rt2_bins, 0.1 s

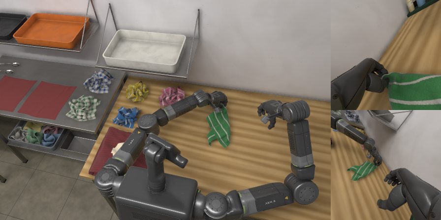R 479 -369 291, 5 3 -100, 84 53 5, 57, tips 15 11 124, 21 83 125, 4 83 125, -13 84 122, -28 85 110. L 726 -158 33, 17 -12 -98, -77 60 -21, 0, tips 15 -46 121, 21 -59 125, 4 -57 124, -12 -55 122, -28 -56 109. Base. Camera -302 -248 1293, 58 25 -78, 27 -96 -10

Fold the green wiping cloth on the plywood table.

0 129 129 125 128 128 126 102 128 128 128 128 128 128 128 128 128 128 128 128 128 128 128 128 128 127 128 128 128 255 128 128 128 128 128 128 128 128 128 128 128 128 128 128 128 128 128 128
